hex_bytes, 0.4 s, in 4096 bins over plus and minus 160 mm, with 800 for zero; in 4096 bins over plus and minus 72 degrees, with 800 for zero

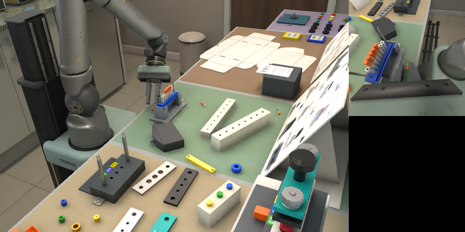R -110 592 1033, -12 71 -70, -99 0 17, 18. Camera 623, -3 54 84, 100 6 0

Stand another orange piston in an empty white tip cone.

78280087E800800800D68
